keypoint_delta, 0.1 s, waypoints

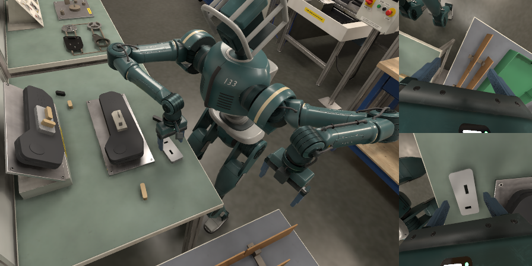R -23 829 693, 0 100 -1, -83 -1 -56, 80. L 308 660 412, 0 100 0, 64 0 -77, 110. Base. Camera 881, 8 73 67, 99 -11 0

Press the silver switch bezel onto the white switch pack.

R500500500501500499500500500 L500500500 B500500500
